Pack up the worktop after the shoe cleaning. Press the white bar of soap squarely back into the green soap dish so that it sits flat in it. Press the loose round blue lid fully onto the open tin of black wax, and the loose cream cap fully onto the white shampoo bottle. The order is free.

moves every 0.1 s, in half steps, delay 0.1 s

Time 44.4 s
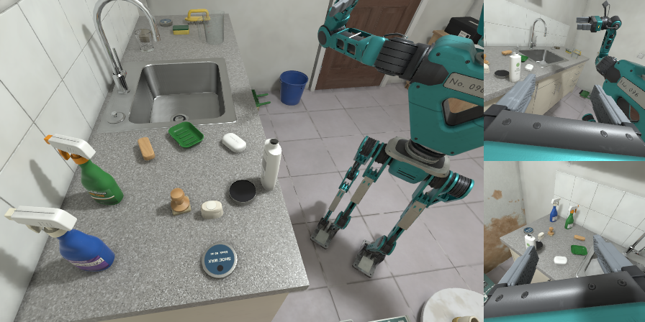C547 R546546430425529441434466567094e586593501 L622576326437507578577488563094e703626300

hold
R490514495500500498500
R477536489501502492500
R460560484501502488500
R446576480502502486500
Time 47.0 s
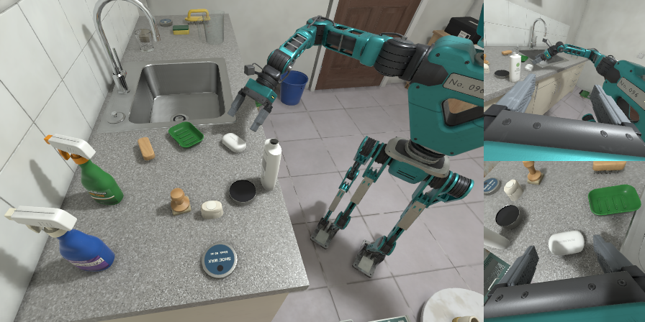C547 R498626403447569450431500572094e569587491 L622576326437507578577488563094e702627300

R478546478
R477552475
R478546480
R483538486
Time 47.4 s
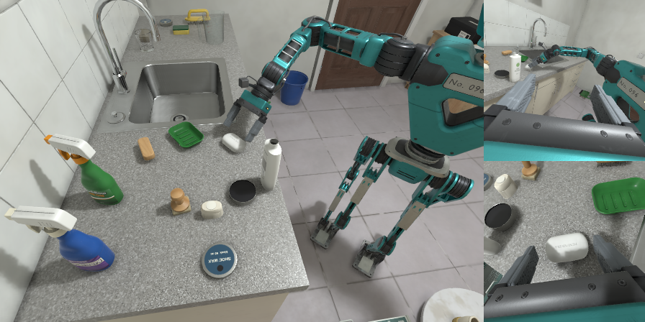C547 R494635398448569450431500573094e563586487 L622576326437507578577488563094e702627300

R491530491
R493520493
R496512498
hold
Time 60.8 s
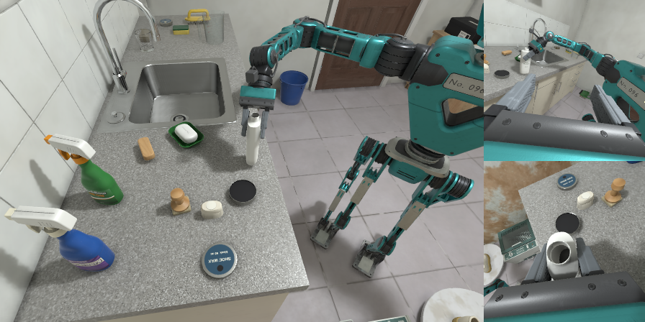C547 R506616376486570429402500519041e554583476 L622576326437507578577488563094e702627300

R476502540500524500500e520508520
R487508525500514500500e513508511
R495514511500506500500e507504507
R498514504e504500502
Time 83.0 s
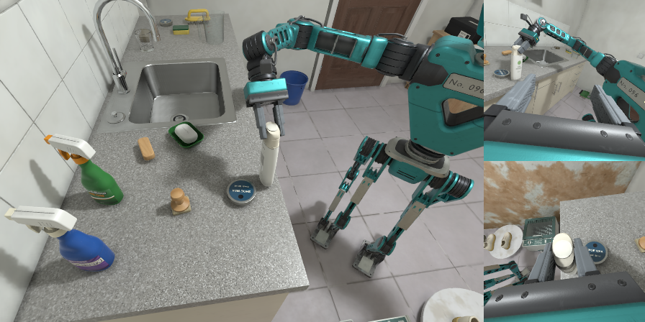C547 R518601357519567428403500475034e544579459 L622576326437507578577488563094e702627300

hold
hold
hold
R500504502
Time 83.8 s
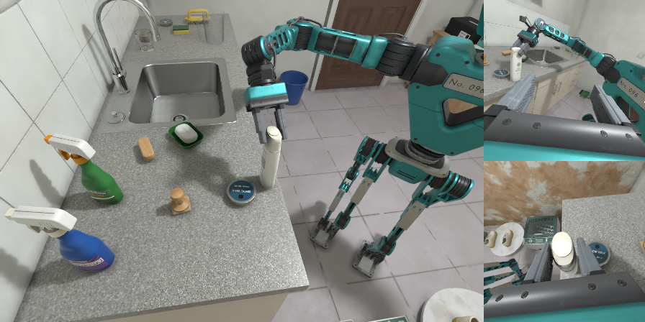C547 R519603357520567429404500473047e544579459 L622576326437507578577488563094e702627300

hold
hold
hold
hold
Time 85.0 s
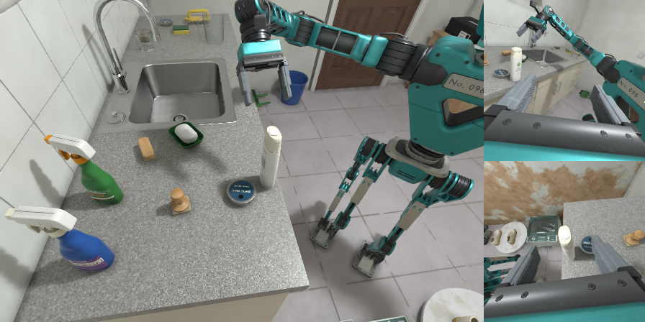C547 R515583371521567429404500472093e546577462 L622576326437507578577488563094e702627300

hold
hold
hold
hold
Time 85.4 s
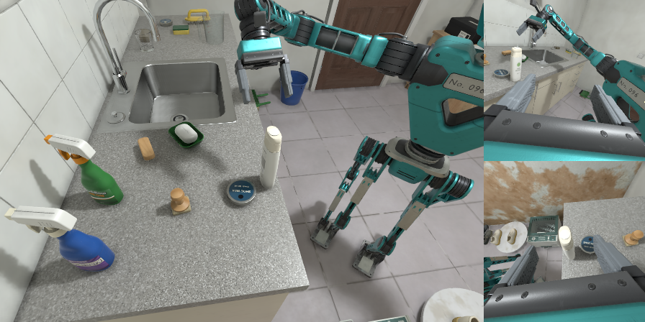C547 R515583371521567429404500472094e546577462 L622576326437507578577488563094e702627300

hold
hold
hold
hold
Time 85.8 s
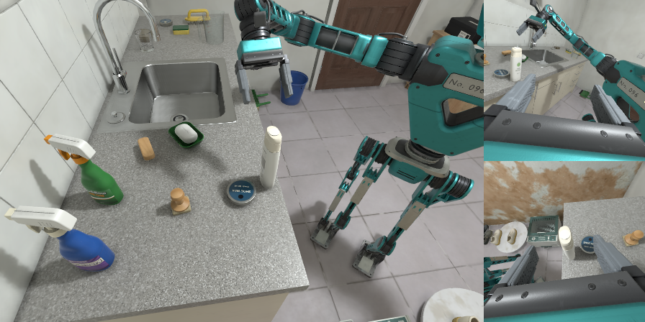C547 R515583371521567429404500472094e546577462 L622576326437507578577488563094e702627300

done
